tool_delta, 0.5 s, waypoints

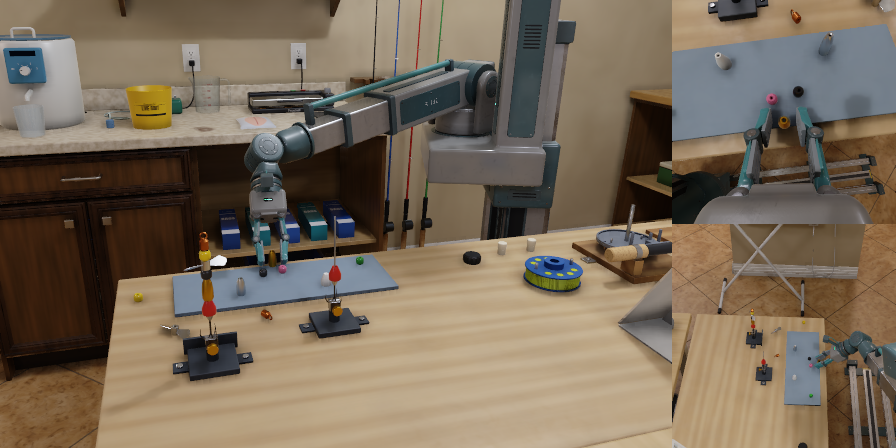R -121 466 1054, 13 72 -68, -98 0 -18, 32. Base. Camera 496, 0 35 94, 100 -1 0

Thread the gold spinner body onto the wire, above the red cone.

R500500500500500500469
